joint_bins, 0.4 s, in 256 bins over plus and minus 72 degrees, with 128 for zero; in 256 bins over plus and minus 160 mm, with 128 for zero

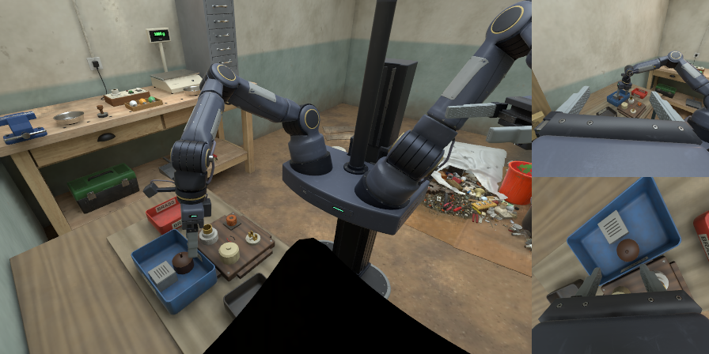R joints 7 56 37 72 122 -63 69, 620 -91 104, 22 5 -97, -44 -89 -15, 70. L joints 4 -21 -42 109 56 91 69, 304 326 433, 63 -77 -7, -78 -63 -7, 110. Torso joints 508. Base. Camera 816 380 591, -59 -60 -54, -71 71 -2

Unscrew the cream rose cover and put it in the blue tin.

116 122 116 135 140 128 212 163 128 128 128 128 128 128 128 255 128 128 128 128
